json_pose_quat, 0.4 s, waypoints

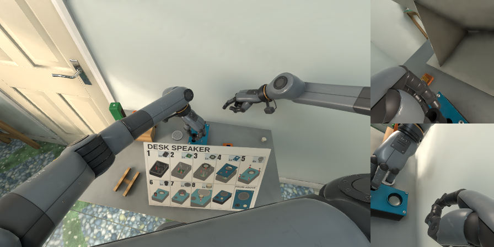R 512 -332 196, 0 0 -100, 77 64 0, 0, tips 35 78 94, 29 110 121, 6 40 64, -13 37 60. L 493 -132 98, -1 0 -100, 59 81 0, 16, tips 16 -29 123, 25 -62 125, 6 -62 124, -14 -43 56. Base. Head -11 54. Camera 122 -14 733, 57 -12 -81, -20 -98 0
{"right": {"position": [0.512, -0.332, 0.196], "rotation": [0.001, 0.424, 0.906, -0.001], "gripper": 0.000, "thumb": [0.035, 0.078, 0.094], "index": [0.029, 0.110, 0.121], "middle": [0.006, 0.040, 0.064], "ring": [-0.013, 0.037, 0.060]}, "left": {"position": [0.493, -0.132, 0.098], "rotation": [0.005, -0.311, -0.951, 0.000], "gripper": 0.016, "thumb": [0.016, -0.029, 0.123], "index": [0.025, -0.062, 0.125], "middle": [0.006, -0.062, 0.124], "ring": [-0.014, -0.043, 0.056]}, "base": [0.000, 0.000, 0.000], "head": [-0.200, 0.948]}

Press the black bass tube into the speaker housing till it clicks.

{"right": {"rotation": [0.004, 0.420, 0.907, -0.001], "thumb": [0.036, 0.078, 0.095], "index": [0.029, 0.109, 0.121]}, "left": {"position": [0.493, -0.131, 0.091], "rotation": [0.014, -0.310, -0.950, -0.008], "gripper": 0.002, "thumb": [0.018, -0.045, 0.119], "index": [0.024, -0.052, 0.122], "middle": [0.006, -0.056, 0.121], "ring": [-0.013, -0.043, 0.056]}, "head": [-0.185, 0.933]}
